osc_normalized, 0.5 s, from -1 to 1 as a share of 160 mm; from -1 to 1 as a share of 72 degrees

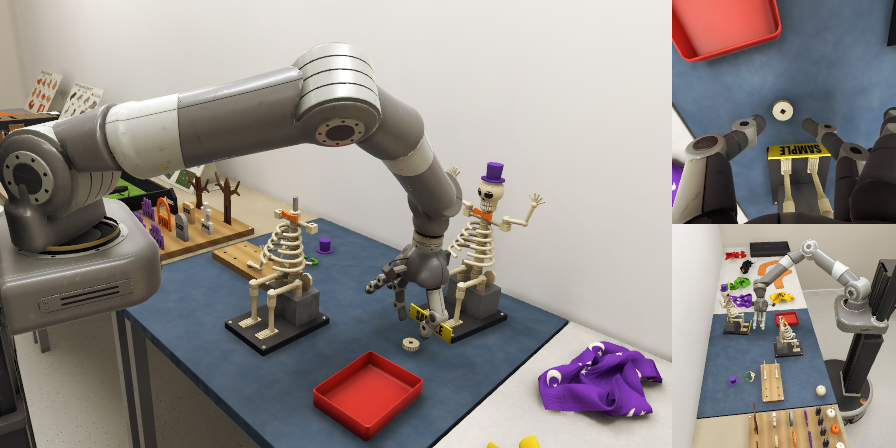R 656 -118 72, -1 5 -100, 7 100 5, 49, tips 0 -37 176, 30 125 156, 0 35 178, -30 125 157. Base. Camera -13 -755 636, 54 76 -37, 82 -56 5

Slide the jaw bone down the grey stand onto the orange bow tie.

[0.000, -0.003, -0.068, 0.003, -0.002, 0.003, 0.36, 0.000, 0.000, 0.000, 0.000, 0.000, 0.000, 0.000, 0.000, 0.000, 0.000, 0.000, 0.000, 0.000, 0.000, 0.000]
